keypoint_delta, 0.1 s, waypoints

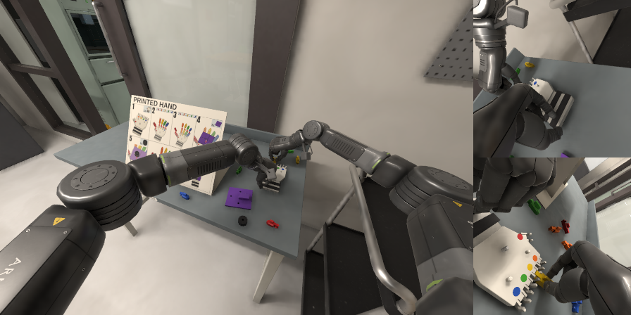R 188 446 561, 3 96 27, -95 -6 31, 0, tips 14 38 125, 16 55 125, 6 44 67, -10 42 59, -21 40 54. L 116 444 406, 0 100 1, -81 1 -58, 6, tips 15 -32 125, 15 -64 126, 6 -44 74, -10 -40 66, -21 -40 60. Base. Head -14 32. Camera 472, 2 62 79, 100 -3 0

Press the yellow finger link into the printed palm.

R501509501506501494498502497t502508497i501492497m500501498r500500499l500501499 L501504501495501496503501500t501500500i500500501m500501500r501500500l500500500 B500500500 E502499
